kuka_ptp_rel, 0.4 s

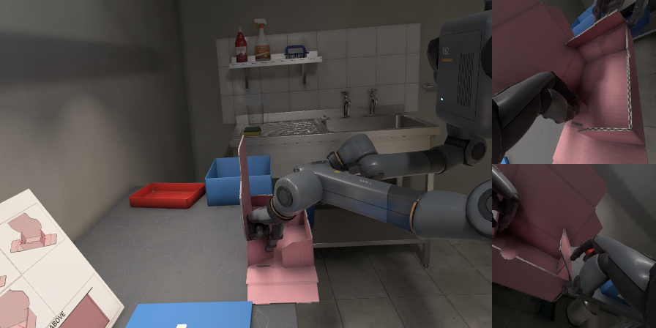R joints -20 14 -32 118 -38 -45 50, 480 -141 83, 41 2 -91, 91 -8 41, 32, tips 17 14 124, 27 82 125, 6 43 69, -13 41 61. L joints 19 36 -41 103 42 -45 -4, 553 68 40, 10 -12 -99, -65 74 -16, 0, tips 17 -45 121, 24 -56 125, 6 -45 63, -14 -43 57. Torso joints 771. Base. Camera 475 931 469, 13 -96 -25, -99 -11 -7

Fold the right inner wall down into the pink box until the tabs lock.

R: PTP_REL {A1 5.16, A2 1.46, A3 -0.40, A4 0.36, A5 10.47, A6 -9.45, A7 -5.46}
R: GRIP(31.0)
R: SET_thumb({thumb_x 0.1, thumb_y -1.2, thumb_z 0.0})
R: SET_index({index_x 0.3, index_y 1.0, index_z -0.3})
R: SET_middle({middle_x 0.0, middle_y -0.3, middle_z 2.7})
R: SET_ring({ring_x 0.0, ring_y 0.3, ring_z 2.7})
L: PTP_REL {A1 0.08, A2 -0.02, A3 0.00, A4 -0.08, A5 0.07, A6 -0.03, A7 -0.02}
